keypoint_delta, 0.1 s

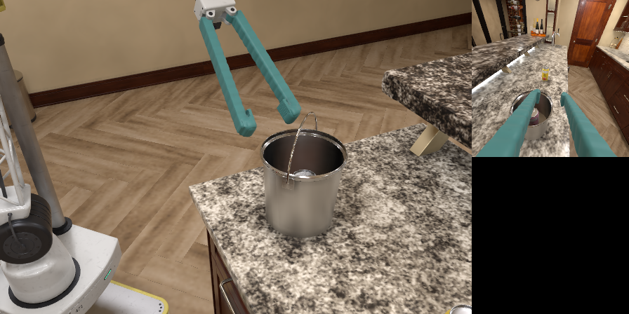R 54 446 771, 38 58 -72, -88 0 -47, 77. Camera 726, -2 58 82, 100 3 0

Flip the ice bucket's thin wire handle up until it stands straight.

R477476525501500499501501499
